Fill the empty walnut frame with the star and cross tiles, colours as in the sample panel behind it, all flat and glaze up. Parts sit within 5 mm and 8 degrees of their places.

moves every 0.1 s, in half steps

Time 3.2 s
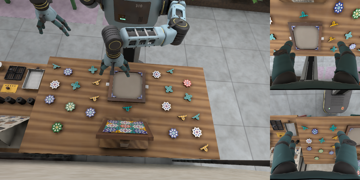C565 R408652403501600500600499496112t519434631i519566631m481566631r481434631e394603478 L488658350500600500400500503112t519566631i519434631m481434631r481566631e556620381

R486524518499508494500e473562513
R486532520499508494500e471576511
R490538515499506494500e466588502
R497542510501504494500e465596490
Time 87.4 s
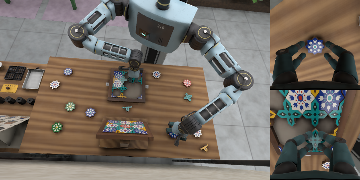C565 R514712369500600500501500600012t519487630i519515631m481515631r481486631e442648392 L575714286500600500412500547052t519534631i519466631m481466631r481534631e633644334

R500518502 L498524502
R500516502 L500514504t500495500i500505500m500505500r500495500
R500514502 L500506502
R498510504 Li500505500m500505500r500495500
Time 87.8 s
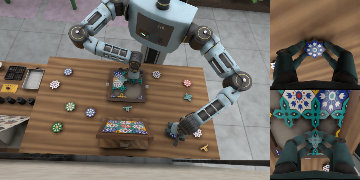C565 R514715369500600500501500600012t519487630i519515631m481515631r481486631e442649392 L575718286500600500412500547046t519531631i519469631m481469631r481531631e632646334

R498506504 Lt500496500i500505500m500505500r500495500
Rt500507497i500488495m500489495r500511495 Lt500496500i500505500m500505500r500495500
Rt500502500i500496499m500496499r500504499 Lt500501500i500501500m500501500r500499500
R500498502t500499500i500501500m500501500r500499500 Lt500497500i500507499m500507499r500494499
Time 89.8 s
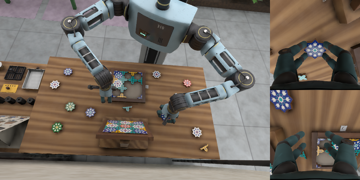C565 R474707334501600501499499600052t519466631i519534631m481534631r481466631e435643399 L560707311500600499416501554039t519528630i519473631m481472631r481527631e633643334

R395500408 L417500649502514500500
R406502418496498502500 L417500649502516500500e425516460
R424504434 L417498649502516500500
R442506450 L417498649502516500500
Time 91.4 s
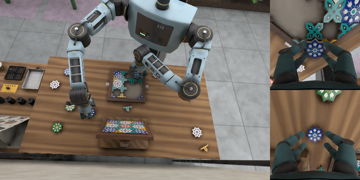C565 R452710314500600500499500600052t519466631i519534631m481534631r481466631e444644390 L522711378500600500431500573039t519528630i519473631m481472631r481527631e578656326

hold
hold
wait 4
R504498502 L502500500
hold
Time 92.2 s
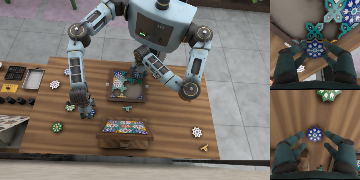C565 R452710314500600500499500600052t519466631i519534631m481534631r481466631e444644390 L522711378500600500431500573039t519528630i519473631m481472631r481527631e578656326

hold
L502500502
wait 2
R500516502 L502500502
R500532502 L502504502
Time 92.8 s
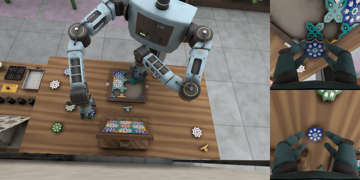C565 R452711314500600500499500600052t519466631i519534631m481534631r481466631e444645390 L522711378500600500431500572039t519528630i519473631m481472631r481527631e578656326

R500538502 L502506502
R502534502 L502508500
R502524504 L502508500
R502514502t500505500i500495500m500495500r500505500 L502508502500498500500
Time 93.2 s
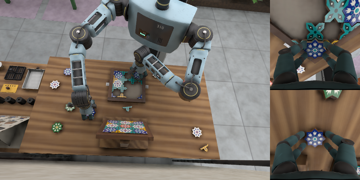C565 R452717314500600500499500600052t519466631i519534631m481534631r481466631e445648389 L522712377500600500431500573039t519528630i519473631m481472631r481527631e579657326

hold
R502502502t500505500i500495500m500495500r500505500 L500504502
Rt500505500i500495500m500495500r500505500
Rt500505500i500495500m500495500r500505500 Lt500493499i500512497m500512497r500488497
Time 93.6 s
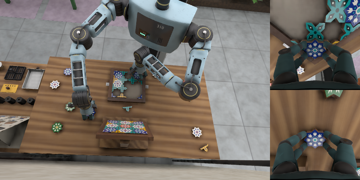C565 R452718314500600500499500600042t519471631i519529631m481529631r481471631e446648389 L522713377500600500431500572039t519528630i519473631m481472631r481527631e579657327

Rt500501500i500499500m500499500r500501500 Lt500498500i500504499m500504499r500496499
Rt500504499i500493498m500493498r500507498 L502498502t500501500i500499500m500499500r500501500
Rt500508498i500486497m500486497r500514497 L502496502t500503500i500497500m500497500r500503500
Rt500511497i500482495m500483495r500518495 L502492502t500504500i500496500m500496500r500504500
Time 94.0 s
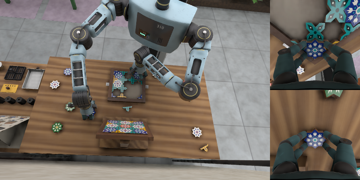C565 R452718314500600500499500600040t519472631i519528631m481528631r481472631e446648389 L522713378500600500431500572043t519530630i519471631m481471631r481529631e579657327

L502482502
Rm500484496 L502472500t500503500i500496500m500496500r500504500
L509466489
R500496502 L521470475500498500500t500502500
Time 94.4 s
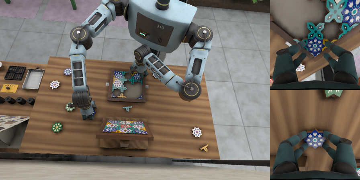C565 R452718314500600500499500600039t519473631i519528631m481528631r481473631e446648389 L523709377500600500431500572050t519533630i519467631m481467631r481533631e579656326

R500484502 L544480447500496500500
R502470504 L567490422500492500500i500499500
R513456511500494500500 L589496397500490500500
R527450523500486500500 L603498381500488498500
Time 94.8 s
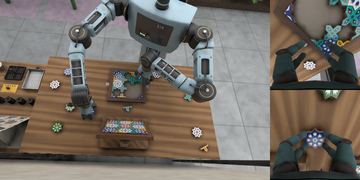C565 R452714314500600500498500600039t519473631i519528631m481528631r481473631e444646390 L532707365499600500428499569052t519534630i519466631m481466631r481534631e597652323

R554456548500470500500 L612500374500488498500
R579466569500456500500e462478533 L618500373500488498500
R601480593502442500500 L620500375498488498500
R615490605502434500500 L620498375498486498500
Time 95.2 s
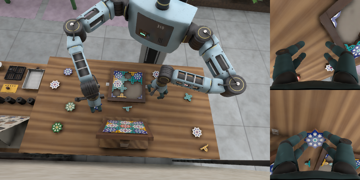C565 R464708324499600499475501597039t519473631i519528631m481528631r481473631e437642396 L552707342499600501423499564052t519534630i519466631m481466631r481534631e628645331

R617498605502432500500 L623500377498486498500
R608502598504436498500 L625500377498486498500
R588504580504448498500 L627500379498488498500
R568508563504460498500 L627500381498488498500
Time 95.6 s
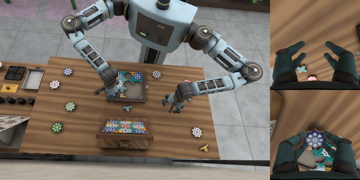C565 R483708341499600499441500580039t519473631i519528631m481528631r481473631e434642399 L574707321499600501418499557052t519534630i519466631m481466631r481534631e645640345

R545510543502474498500 L629500382498486498500
R527512527502484498500 L630500386498486498500
R512510515 L623500395498488498500
R505510505 L612502406498490498500
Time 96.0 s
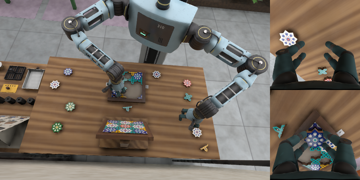C565 R489710346500600500431500573039t519473631i519528631m481528631r481473631e435643399 L596707301499600501414499551052t519534630i519466631m481466631r481534631e651637352

L590502425498492498500
R498504502 L570506446498492498500
L546508464
L528510481
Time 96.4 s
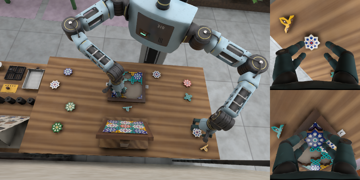C565 R490711346500600500431500572039t519473631i519528631m481528631r481473631e435644399 L610708290499600500412499547052t519534630i519466631m481466631r481534631e651637353

L511510493
L504508498500500498500
L500506500
L498504502
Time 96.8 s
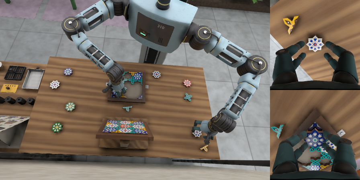C565 R489711346500600500431500573039t519473631i519528631m481528631r481473631e435644399 L611710288500600500411500547052t519534630i519466631m481466631r481534631e651638352

hold
hold
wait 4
R498500502 L498496502
hold
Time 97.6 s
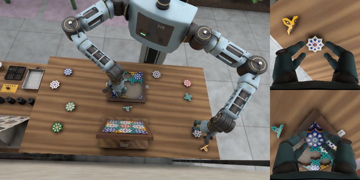C565 R489711346500600500431500572039t519473631i519528631m481528631r481473631e435644399 L611710288500600500411500546052t519534630i519466631m481466631r481534631e651638352

hold
hold
R498502504 L498516502
R498504504500498500500 L498532502
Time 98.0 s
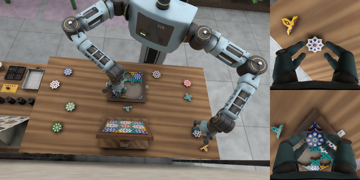C565 R489711346500600500431500572039t519473631i519528631m481528631r481473631e435644399 L611712288500600500411500547052t519534630i519466631m481466631r481534631e650638352

R498506504 L498538504
R498508502 L498534504
R498508502 L498522504
R498508502 L498512502t500495500i500505500m500505500r500495500
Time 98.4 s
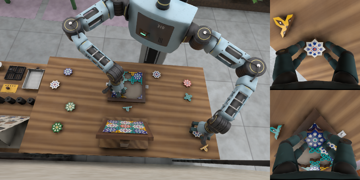C565 R489713346500600500431500572039t519473631i519528631m481528631r481473631e435645399 L611717288500600500411500547052t519534630i519466631m481466631r481534631e650639350

L500506502
R500504502 Li500505500
L500502502t500496500i500505500m500505500r500495500
Rt500507498i500487497m500488497r500512497 Lt500496500i500505500m500505500r500495500
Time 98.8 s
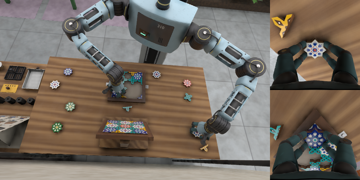C565 R489714346500600500431500572039t519472630i519528631m481528631r481472631e435645399 L611718288500600500411500547041t519528631i519471631m481471631r481529631e649639350

Rt500503499i500496499m500496499r500504499 Lt500499501i500501500m500501500r500499500
R498498504t500499500i500501500m500501500r500499500 Lt500497500i500506499m500506499r500494499
R498496502t500497500i500503500m500503500r500497500 Lt500493498i500513497m500512497r500488497
R498492502t500495500i500504500m500504500r500495500 Lt500489497i500518495m500518495r500483495
R498482502r500496500 Lm500517496r500484496
R498470502500502500500t500504500i500495500m500495500r500505500 Lm500516496
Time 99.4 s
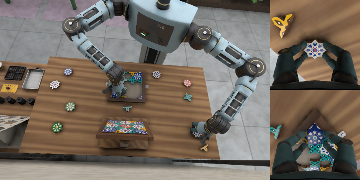C565 R489712346500600500430500572047t519468630i519531631m481532631r481468631e435645399 L611718288500600500411500547039t519527630i519472631m481472631r481527631e649640350

R500458498502508500500t500511500i500493500m500490500r500509500
R497450492504520498500t500502501i500497500m500497500r500503500 L498496502
R494450483505538493500t500505499i500491498m500491498r500509498 L498484502
R491454475507558487500t500503500i500495500m500496500r500504500 L496470504
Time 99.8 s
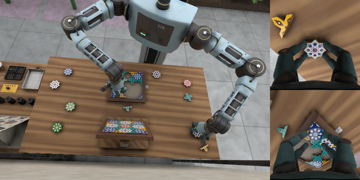C565 R489704345502600502439500579036t519474631i519526631m481525631r481474631e435642399 L611718288500600500411500547039t519527631i519472631m481472631r481527631e649639350

R490468467508576483500r500504500 L489456513
R489484461508588479500i500497500m500497500r500504500e500500500 L475450525500502500500
R487496459505596477500i500499501m500500501r500501501 L449454544500504500500
R487498457501598478500t500503499i500495499m500495499r500505499 L423464567500506500500
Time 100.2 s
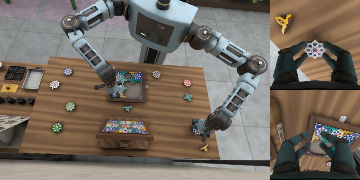C565 R487701338515599502484500599027t519478631i519521631m481521631r481480631e434641399 L607710292500600500412500547039t519527630i519472631m481472631r481527631e651638352

R485500459497598476500t500501500i500501500m500501500r500499500 L398478588500510500500
R485500459493598477500i500501500m500501500 L381490604500512500500
R485500459491598477500t500499501 L374496611502512500500
R489500459488598479500 L370498614502512500500e466514454
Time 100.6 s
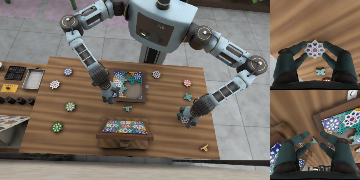C565 R485701330526596488543500590026t519479631i519521631m481521631r481479631e432644402 L588708308501600499415501553039t519527630i519472631m481472631r481527631e650638351

R489500459484598482500 L370498614502512502500e449514440
R491500461482596484500 L370498614502512502500
R492500465480590486500 L370500614502512502500
R494500466481582490500 L371500616502512502500
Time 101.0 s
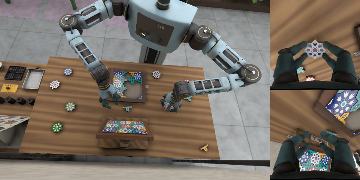C565 R484701322521591465586500551026t519478631i519521631m481521631r481479631e430646405 L565707327501600500419501559039t519527630i519472631m481472631r481527631e640642340

R495502472483566492500 L371500616500512502500
R498504480487552495500 L370498614500512502500
R499506488490534497500 L370498614500512502500e336532439
R499506494494520499500 L371498616502512502500e324530456
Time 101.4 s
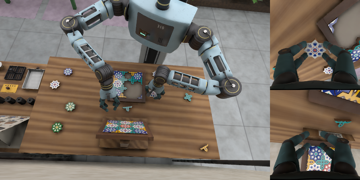C565 R483702317510587452598500519026t519478631i519521631m481521631r481479631e431648405 L543708346500600499423501564039t519527630i519472631m481472631r481527631e616648326

R500508500 L371498616502512502500e316528477
R500506502 L372498616502510502500e317526499
R500504502 L380500609500510502500
R500502502 L392502597500510502500
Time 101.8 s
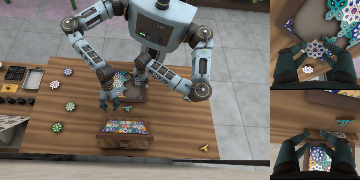C565 R482703317508587451599500515026t519478631i519521631m481521631r481479631e431648404 L521708365501600500428501569039t519527630i519472631m481472631r481527631e584652324

L413504579500508502500
R502500502 L433506562500506502500
L456508541500504504500
L475510525
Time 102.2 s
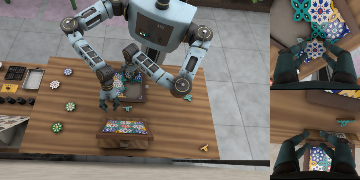C565 R482703317508587451599500516026t519478631i519521631m481521631r481479631e431648404 L507709377501600500431501572039t519527630i519472631m481472631r481527631e566654330

L489510511
L496510504
hold
L502504500
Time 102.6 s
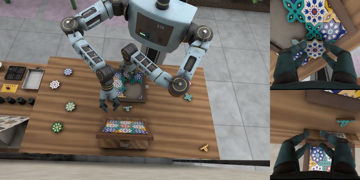C565 R482703317508587451599500516026t519478631i519521631m481521631r481479631e431648404 L506710378500600500431500572039t519527630i519472631m481472631r481527631e565655331

hold
hold
L502500502
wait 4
R504498502 L504500500
hold
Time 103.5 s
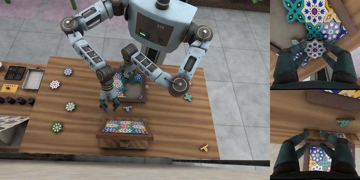C565 R482703317508587451599500516026t519478631i519521631m481521631r481479631e431648404 L506711378500600500431500572039t519527630i519472631m481472631r481527631e565655331

R504498500
hold
L502498502
hold
hold
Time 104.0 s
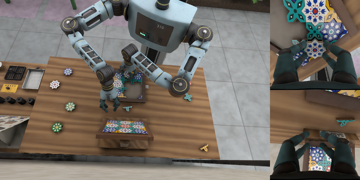C565 R482703317508587451599500516026t519478631i519521631m481521631r481479631e432648404 L506711378500600500431500572039t519527630i519472631m481472631r481527631e566655330

L502500502
L502504502
L502506502
L502508502
L502508502
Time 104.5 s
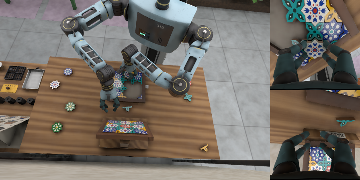C565 R482703317508587451599500516026t519478631i519521631m481521631r481479631e432648404 L506712378500600500431500572039t519527630i519472631m481472631r481527631e566656331

L502508500
L502506500
L502504500
L502502502
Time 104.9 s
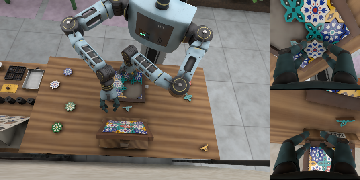C565 R482703317508587451599500516026t519478631i519521631m481521631r481479631e432648404 L506713378500600500431500572039t519527630i519472631m481472631r481527631e566656331

Lt500493498i500512497m500512497r500488497
Lt500498499i500504499m500504499r500496499
L502498502t500501500i500499500m500499500r500501500
L502496502t500503500i500497500m500497500r500503500
L502492500t500504500i500496500m500496500r500504500
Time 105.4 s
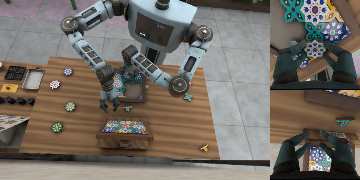C565 R482703317508587451599500516026t519478631i519521631m481521631r481479631e432648404 L506713378500600500431500572044t519530630i519470631m481470631r481530631e566656331

L502482500
L504470500t500496500i500505500m500504500r500496500
L511460493500498500500t500490500i500509500m500510500r500490500
L524458479498492500500t500498501i500504500m500504500r500496500
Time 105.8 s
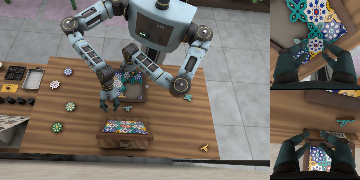C565 R482703317508587451599500516026t519478631i519521631m481521631r481479631e432648404 L507708377500600500430500572036t519525630i519474631m481474631r481526631e566654330

L549470454496486502500t500495499i500510498m500510498r500491498
L572486429495478505500t500500501i500501500m500501500r500499500
L594496409495472505500t500495499i500507499m500506499r500494499
L609500395493466505500t500497501i500501501m500501501r500499501
